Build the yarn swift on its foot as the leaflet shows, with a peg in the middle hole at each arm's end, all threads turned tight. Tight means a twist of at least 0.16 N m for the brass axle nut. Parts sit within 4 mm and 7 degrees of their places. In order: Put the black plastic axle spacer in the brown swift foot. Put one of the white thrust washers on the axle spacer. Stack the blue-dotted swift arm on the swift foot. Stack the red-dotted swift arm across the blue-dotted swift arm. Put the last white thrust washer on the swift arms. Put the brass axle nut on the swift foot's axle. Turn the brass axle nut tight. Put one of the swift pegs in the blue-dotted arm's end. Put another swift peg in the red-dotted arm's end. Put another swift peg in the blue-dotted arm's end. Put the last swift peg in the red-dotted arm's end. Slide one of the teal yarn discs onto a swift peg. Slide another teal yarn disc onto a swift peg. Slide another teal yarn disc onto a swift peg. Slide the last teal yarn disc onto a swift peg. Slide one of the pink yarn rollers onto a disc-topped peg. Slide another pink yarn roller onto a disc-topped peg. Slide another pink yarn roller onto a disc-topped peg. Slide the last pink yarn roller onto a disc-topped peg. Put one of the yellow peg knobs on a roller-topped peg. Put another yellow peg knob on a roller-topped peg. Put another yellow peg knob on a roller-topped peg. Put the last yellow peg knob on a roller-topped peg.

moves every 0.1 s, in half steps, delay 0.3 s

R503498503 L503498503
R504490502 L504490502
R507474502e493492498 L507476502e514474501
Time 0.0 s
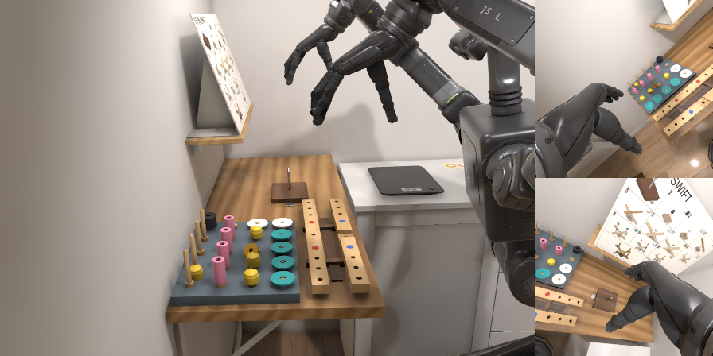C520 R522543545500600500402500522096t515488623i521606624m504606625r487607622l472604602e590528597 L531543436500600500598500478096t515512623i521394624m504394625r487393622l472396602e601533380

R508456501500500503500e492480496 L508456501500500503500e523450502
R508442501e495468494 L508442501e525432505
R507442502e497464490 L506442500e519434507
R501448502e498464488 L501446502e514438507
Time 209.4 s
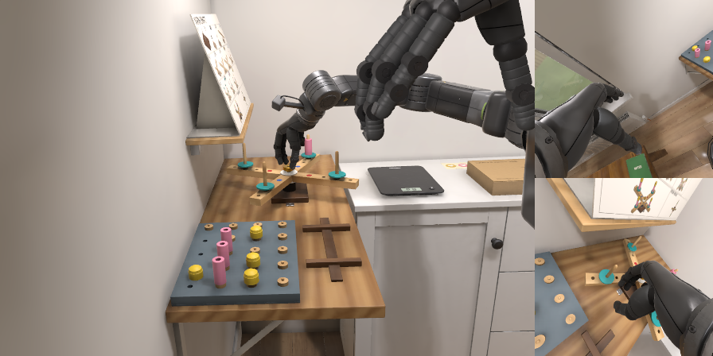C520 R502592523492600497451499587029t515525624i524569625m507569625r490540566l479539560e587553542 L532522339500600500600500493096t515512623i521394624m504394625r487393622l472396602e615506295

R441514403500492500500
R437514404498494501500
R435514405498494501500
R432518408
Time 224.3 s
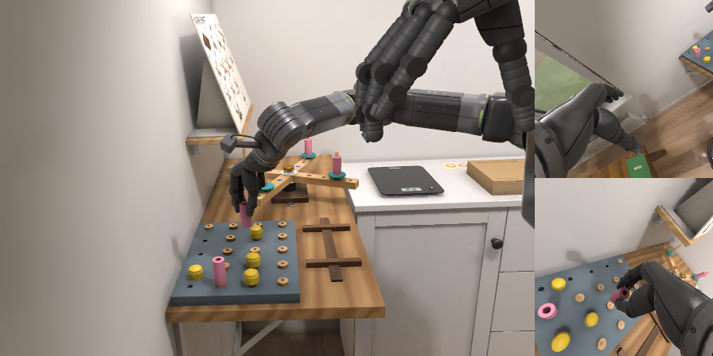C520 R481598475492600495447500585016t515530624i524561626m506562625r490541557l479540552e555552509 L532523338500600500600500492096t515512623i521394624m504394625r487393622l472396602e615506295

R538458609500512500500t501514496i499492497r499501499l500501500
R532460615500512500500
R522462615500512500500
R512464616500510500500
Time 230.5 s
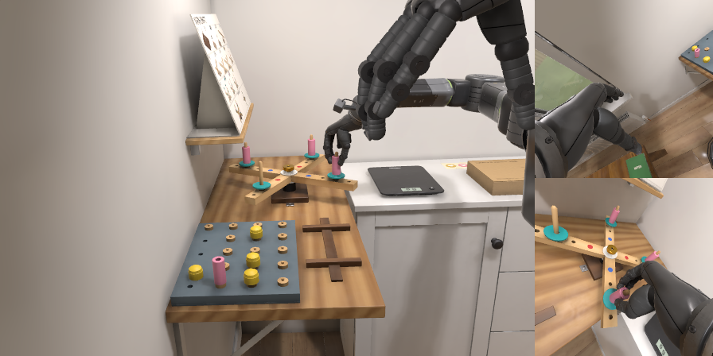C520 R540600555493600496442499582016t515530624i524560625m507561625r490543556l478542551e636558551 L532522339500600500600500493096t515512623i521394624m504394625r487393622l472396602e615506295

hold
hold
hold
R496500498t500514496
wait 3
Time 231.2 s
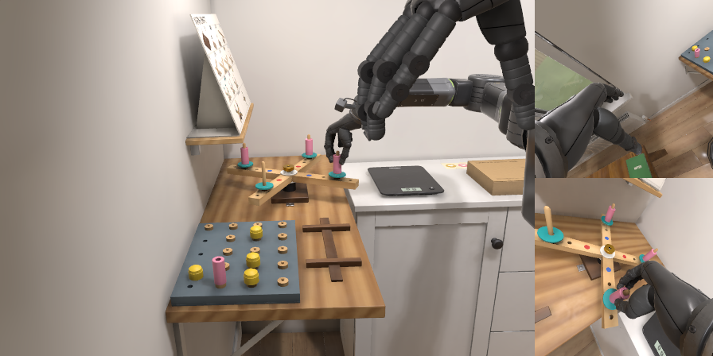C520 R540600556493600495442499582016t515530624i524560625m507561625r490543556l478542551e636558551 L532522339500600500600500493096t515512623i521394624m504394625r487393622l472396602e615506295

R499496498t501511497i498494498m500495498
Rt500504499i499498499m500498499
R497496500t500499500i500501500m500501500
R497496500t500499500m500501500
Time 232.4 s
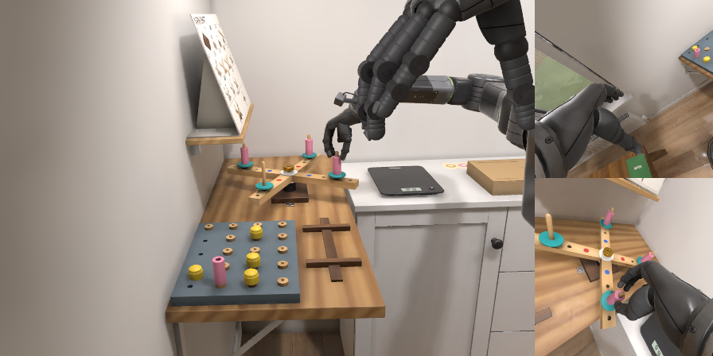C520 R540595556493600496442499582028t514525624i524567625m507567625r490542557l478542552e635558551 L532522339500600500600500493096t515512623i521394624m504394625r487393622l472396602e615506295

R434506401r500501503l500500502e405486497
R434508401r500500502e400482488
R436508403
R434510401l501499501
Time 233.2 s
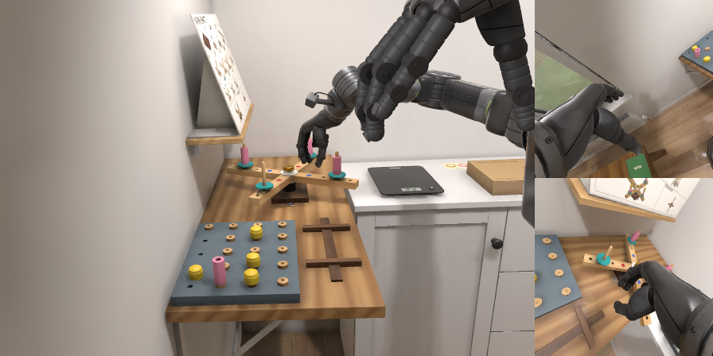C520 R517591521493600496442499582029t515525624i524569625m507568625r490540566l478539560e597553546 L532522338500600500600500493096t515512623i521394624m504394625r487393622l472396602e615506295

R438512403
R437512404
R437512404
R437512401
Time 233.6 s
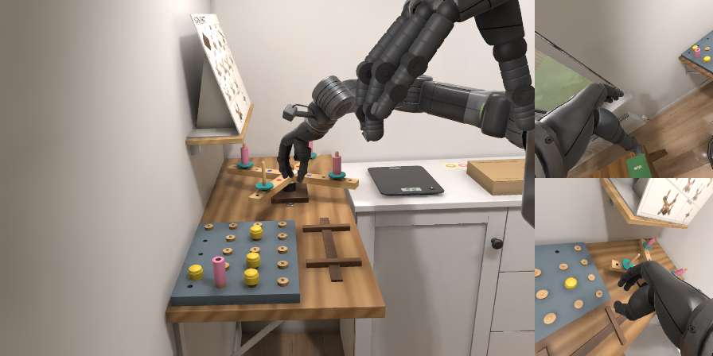C520 R506593504493600496442500582029t515525624i524569625m507568625r490540566l479539560e582553539 L532522338500600500600500493096t515512623i521394624m504394625r487393622l472396602e615506295

R438512403
R438514403
R438514406
R438514406
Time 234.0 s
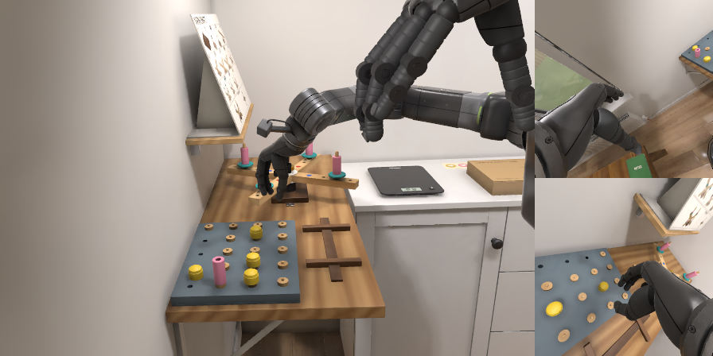C520 R492596482493600496442500582029t515525624i524569625m507568625r490540566l479539560e561553520 L532523338500600500600500493096t515512623i521394624m504394625r487393622l472396602e615506295

R438516406
R441518406
R447520416
R456520430
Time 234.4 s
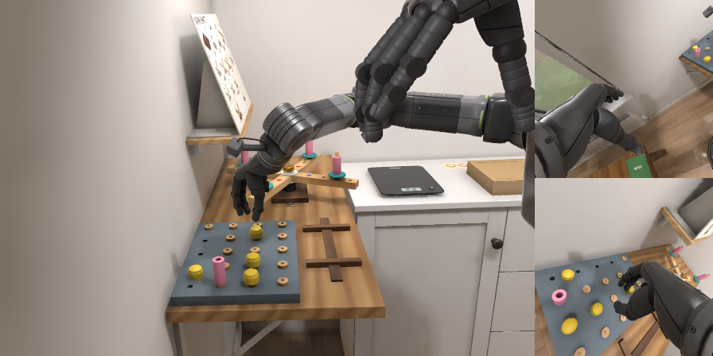C520 R479599463494600496442500582029t515525624i524569625m507568625r490540566l479539560e550554500 L532523338500600500600500493096t515512623i521394624m504394625r487393622l472396602e615506295

R470522452
R481520472
R492514491
R499504498498500501500
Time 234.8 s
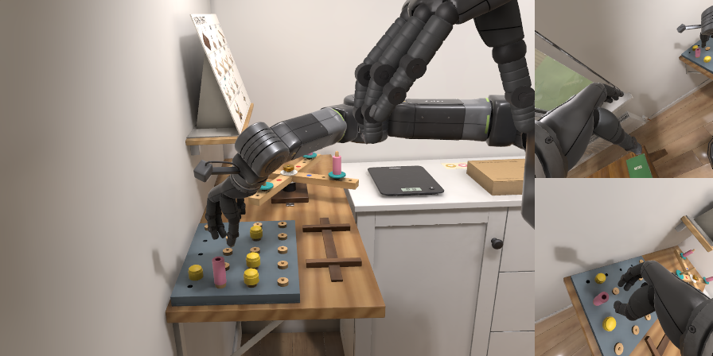C520 R469604446494600496442500582029t515525624i524569625m507568625r490540566l479539560e545556481 L531523338500600500600500493096t515512623i521394624m504394625r487393622l472396602e615506295

hold
hold
hold
hold
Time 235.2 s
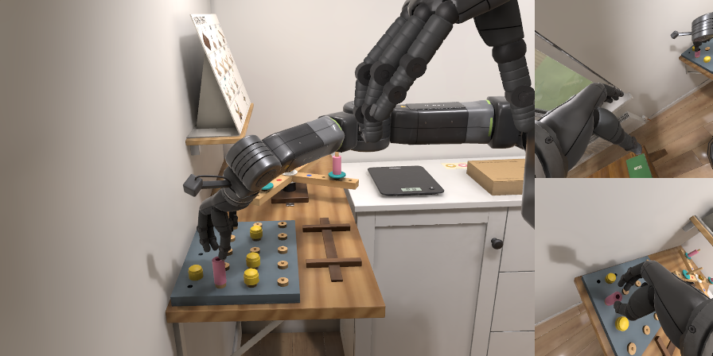C520 R467607444493600495442500582029t515525624i524569625m507568625r490540566l479539560e545557478 L532523338500600500600500493096t515512623i521394624m504394625r487393622l472396602e615506295

hold
R504498505
R505496506
hold
hold
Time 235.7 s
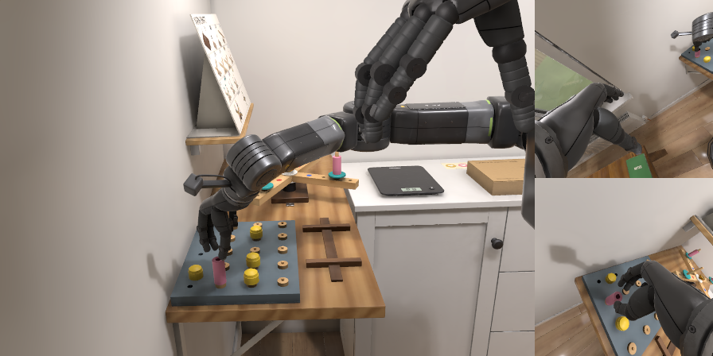C520 R467606444493600495442500582029t515525624i524569625m507568625r490540566l479539560e545557479 L531523338500600500600500493096t515512623i521394624m504394625r487393622l472396602e615506295

hold
R501518502
R501536502
R503544503
R501532502t500501500i500497500m500497500
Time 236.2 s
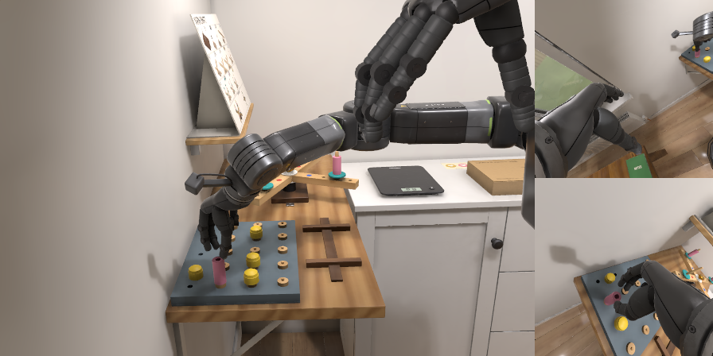C520 R467606444493600495442500582029t515525624i524569625m507568625r490540566l479539560e545558479 L532523338500600500600500493096t515512623i521394624m504394625r487393622l472396602e615506295

R503520500t500504500i500495500m500495500
R503510500i500494500m500495500
Ri500494500m500495500
R503500503t500503501i500494500m500495500
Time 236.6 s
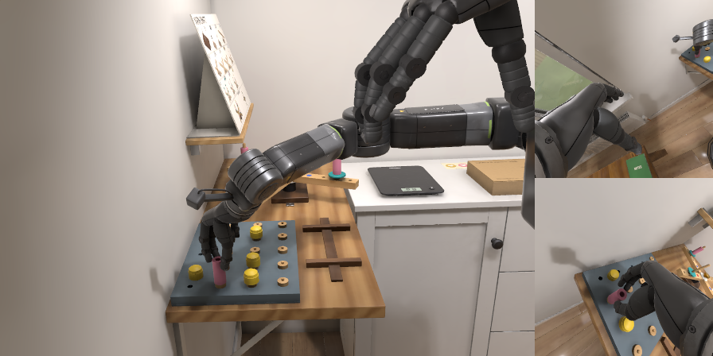C520 R467613444493600495442500582028t515525624i524568625m507568625r490540566l479539560e545561479 L531523338500600500600500493096t515512623i521394624m504394625r487393622l472396602e615506295

Rt500498501i499494500m500495500
Rt500503499i499498499m500499499
Rt501510497i499497498m499498498r500500498l500501498
Rt502517495i499496498m499497498r500500497l501500497
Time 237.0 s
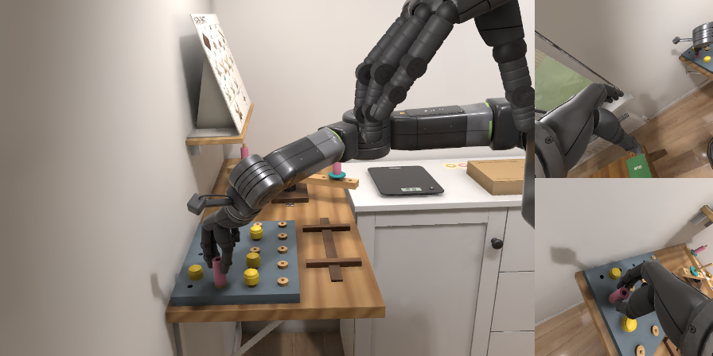C520 R467615444493600495442500582019t515527625i524561626m507561626r490540566l479539560e545562479 L532523338500600500600500493096t515512623i521394624m504394625r487393622l472396602e615506295

Rm500495498l501500497
R503486500t501514496i499492498m500493498r500500497l501500497
R504468502r500500497
R514448514l500500498
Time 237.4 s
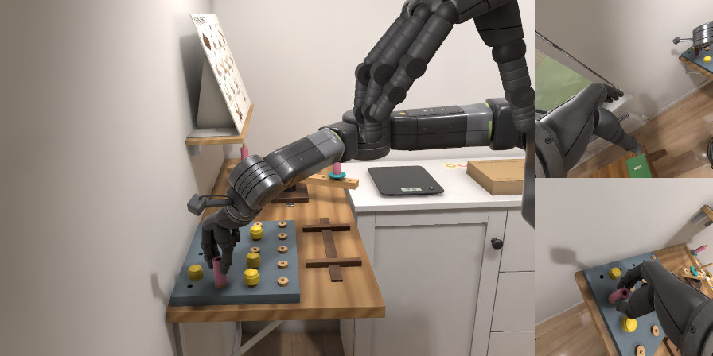C520 R467615444493600495442500582017t515530624i524561625m506561625r490540564l479539558e545562479 L531523338500600500600500493096t515512623i521394624m504394625r487393622l472396602e615506295

R533438535500502500500r500500497l500500498
R552436561500506500500
R563442580500506500500r500501497l500501498
R565450595500508500500
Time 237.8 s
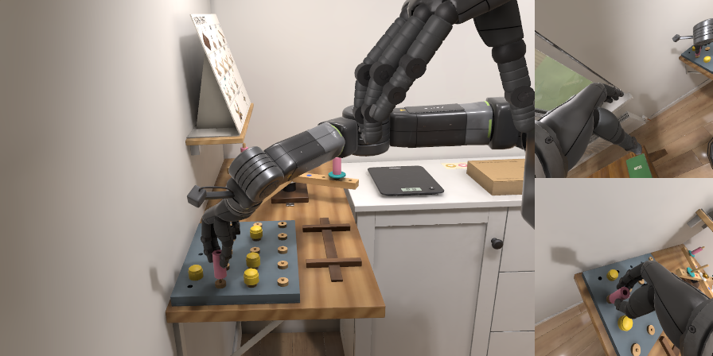C520 R469609446493600495442500582016t515530624i525561626m506561625r490540561l479539555e546558484 L531523338500600500600500493096t515512623i521394624m504394625r487393622l472396602e615506295

R561456603499508498500
R554460607499510498500r500501498l500501498
R549462610499510498500
R543464613502510499500
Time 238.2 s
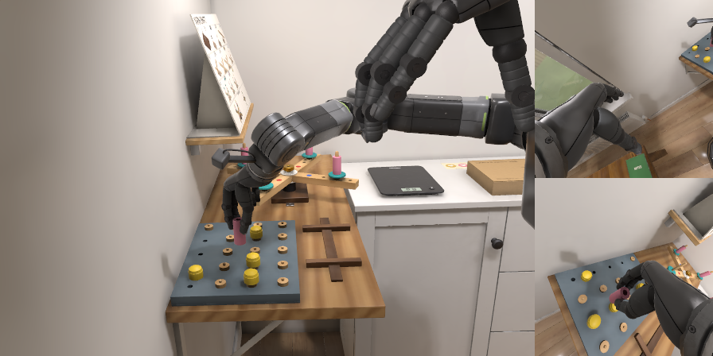C520 R479599459492600496445499584016t515530624i525560626m506561625r490540558l479540553e550553499 L532523338500600500600500492096t515512623i521394624m504394625r487393622l472396602e615506295

R539464617502510499500r499502499l500501500
R532464617500510500500
R526464617500510500500
R520468619500510500500
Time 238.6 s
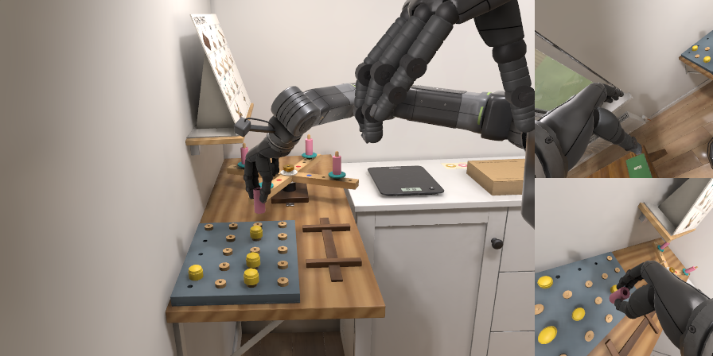C520 R488592480492600496451500587016t515530624i525560626m506561625r490541556l478541551e560550517 L532523338500600500600500493096t515512623i521394624m504394625r487393622l472396602e615506295

R513468620502510499500
R503470621502510499500
R495470620500510500500
R487476614500508500500
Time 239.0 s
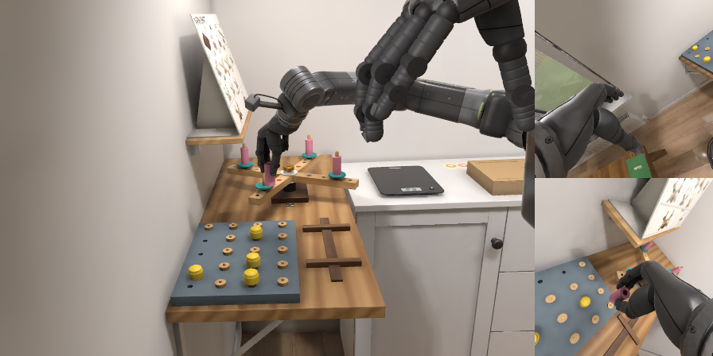C520 R494585503492600496457500590016t515530624i525560626m506561625r490543556l478542551e571548530 L532523338500600500600500493096t515512623i521394624m504394625r487393622l472396602e615506295

R479482602500506500500
R475492579
R477502553501504502500
R485508529
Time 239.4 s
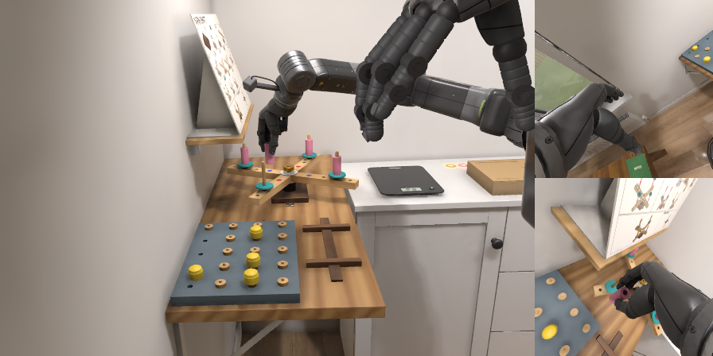C520 R493579530492600497463500593016t515530624i525560626m506561625r490543556l478542551e578547535 L532523338500600500600500493096t515512623i521394624m504394625r487393622l472396602e615506295

R493506511
hold
hold
hold
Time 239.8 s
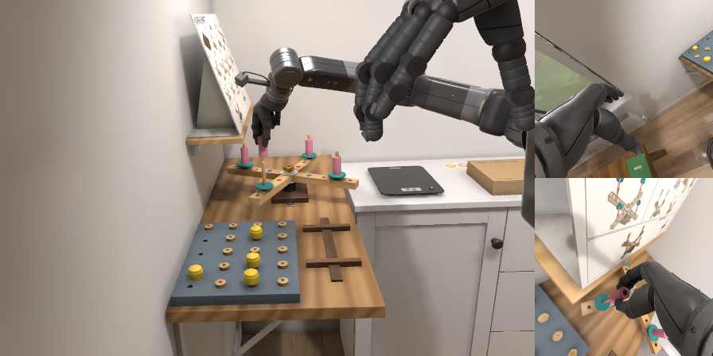C520 R489580539492600497465500594016t515530624i525560626m506561625r490543556l478542551e577547535 L532523339500600500600500493096t515512623i521394624m504394625r487393622l472396602e615506295

hold
hold
R500498497
hold
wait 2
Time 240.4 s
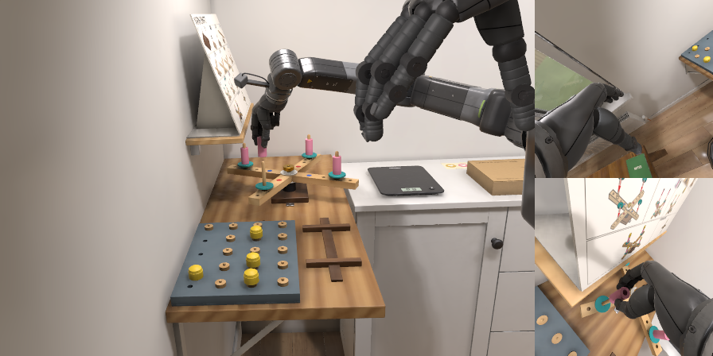C520 R488580539492600497465500594016t515530624i525560626m506561625r490543556l478542551e577547535 L532523338500600500600500493096t515512623i521394624m504394625r487393622l472396602e615506295

R502500499504500499500t500513497m500493497
R502504499507500499500
R502508499
R502512499503500500500
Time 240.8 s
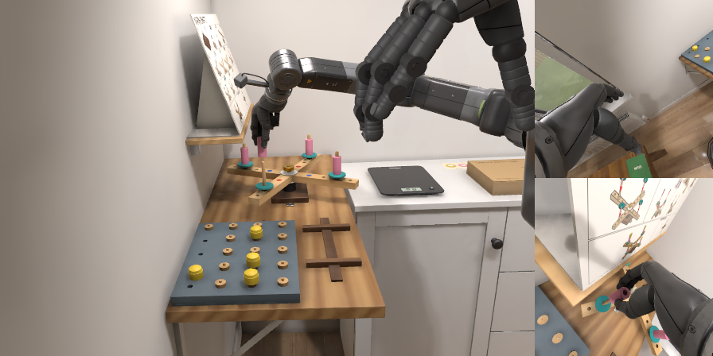C520 R488580539492600497465500594016t515530624i525560626m506561625r490543556l478542551e577547535 L532523338500600500600500493096t515512623i521394624m504394625r487393622l472396602e615506295

R501520502
R500528500
R503530500
R502528499
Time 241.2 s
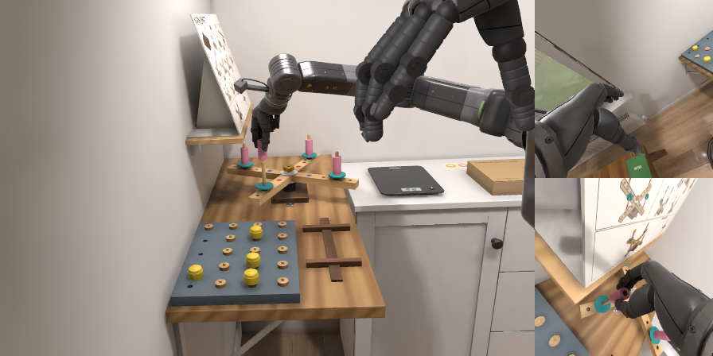C520 R488582539492600501465497594016t515529624i524560626m507561625r490543556l478542551e577548535 L532523338500600500600500493096t515512623i521394624m504394625r487393622l472396602e615506295

R502516499
hold
hold
hold
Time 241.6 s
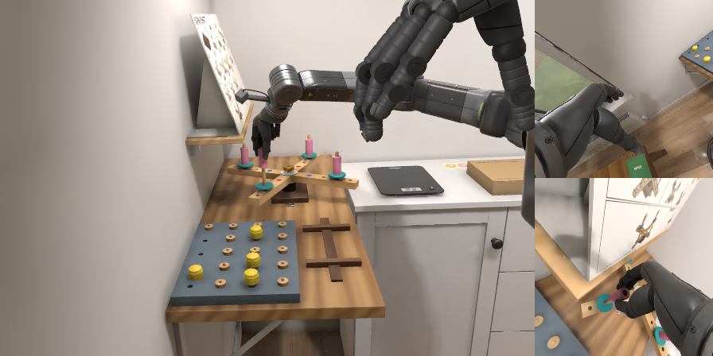C520 R488589539492600501465496594016t515529624i524560626m507561625r490543556l478542551e577551535 L532523338500600500600500493096t515512623i521394624m504394625r487393622l472396602e615506295

R500526500
R500550500
R503562500
R501550502t501511497i498495498m500495498
R501528502t500504499i499498499m500498499
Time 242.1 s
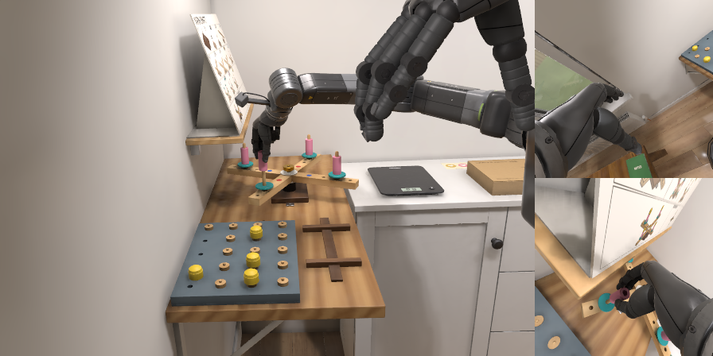C520 R488594539493600501465497594016t515529624i524560626m507561625r490543556l478542551e577553535 L532523338500600500600500493096t515512623i521394624m504394625r487393622l472396602e615506295

Rt500499500i500501500m500501500
R502494499t500499500m500501500
Rt500498500i500502500m500502500
R502494499t500498500i500502500m500502500
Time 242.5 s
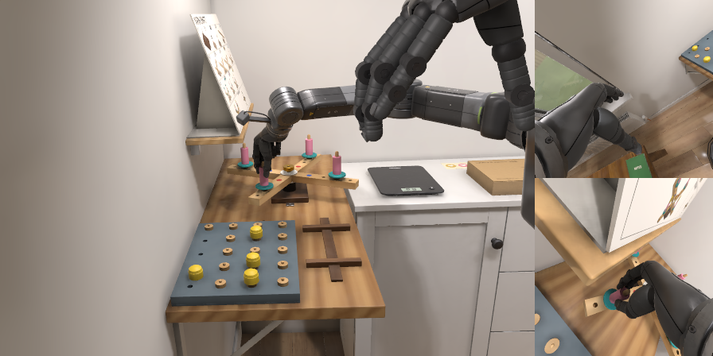C520 R488601539492600501465496594018t514528624i524561625m507562626r490543556l478542551e578555536 L532523339500600500600500493096t515512623i521394624m504394625r487393622l472396602e615506295

R502490499t500495500i500507500m500507500r500499501l500499501
R500470500t501497500m500506500r500499502l500500503
R503450497t501500500i500503500m500502500r500498506l500499504
R515438477500498500500t501496500i500506500m500505500r500499504l501498506
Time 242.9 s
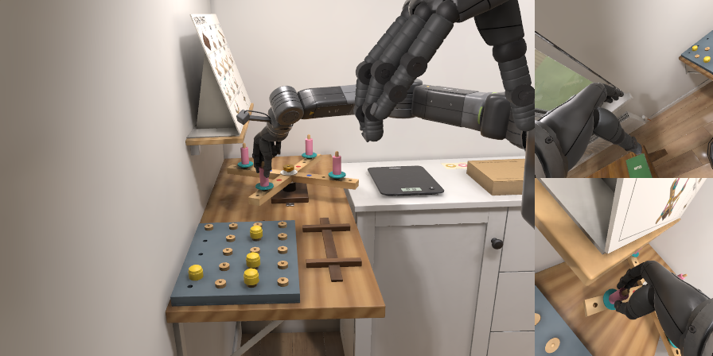C520 R488600539492600501465496594023t514526624i524563626m507564626r490543556l478542551e578555536 L532523338500600500600500493096t515512623i521394624m504394625r487393622l472396602e615506295

R524444451500494500500t500497500r501497504
R525464421500490500500r501498503l501500502
R517490399499488498500i499502500r500499503l501500502
R505508385497486497500
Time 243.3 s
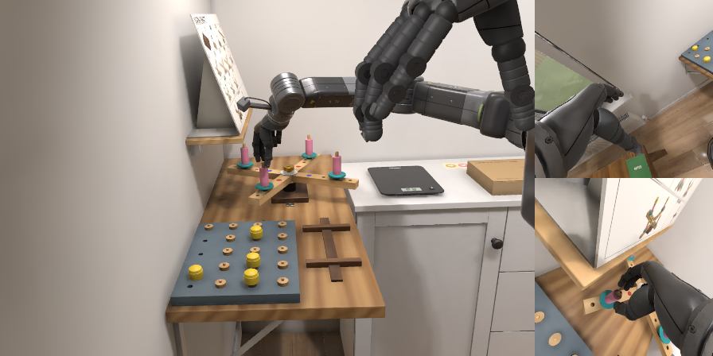C520 R490591536492600501464496593033t515522624i524570626m507570626r490541561l478540557e578552536 L532523339500600500600500493096t515512623i521394624m504394625r487393622l472396602e615506295

R494516385496486498500
R484522388497484500500r500501501l500499501
R477532393497484500500r500501501
R471550407499484498500r500501501
